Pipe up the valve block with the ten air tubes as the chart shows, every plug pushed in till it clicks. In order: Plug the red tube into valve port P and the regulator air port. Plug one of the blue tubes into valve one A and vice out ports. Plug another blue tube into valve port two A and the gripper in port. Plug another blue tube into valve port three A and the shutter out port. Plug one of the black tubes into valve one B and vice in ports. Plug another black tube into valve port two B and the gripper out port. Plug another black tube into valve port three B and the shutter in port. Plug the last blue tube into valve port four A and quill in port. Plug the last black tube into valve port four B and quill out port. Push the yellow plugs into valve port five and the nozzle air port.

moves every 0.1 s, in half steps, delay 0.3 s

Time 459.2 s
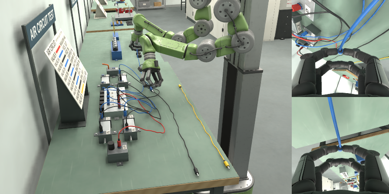C526 R478646749490591540401486506007t518488630i518511630m482505630r482495630e548616693 L502647577507581442572536559008t519511630i518488630m482494631r482504632e570603588

R426506405464510506500t500518487i500473479m500475479r500524480 L446470529520470534500t499490494i497516491m500518488r500481487
R426508403464510508500 L433472534520470534500t499488492i497519488m500520485r500479484
R428510403466510508500 L421474540518470534500t500486491i497521486m500523482r500477481
R430510406466510506500 L415480543518470534500t500485490i497523484m500525480r500474479
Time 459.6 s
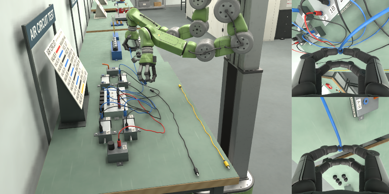C526 R468643734489599511403486521007t518488630i518512630m482505630r482495629e539609697 L495641582497589454545542578008t519511630i518488630m482494631r482504632e568602588

R432510408466510506500 L412490545520470534500t500483488i497526481m500527477r500472476
R434508415470510507500 L410502546520470536500t499482487i498527480m500528476r500472475
R443508422472510507500 L408512546518470536500i498527480
R448506427474508507500 L408520544518470536500i498527480
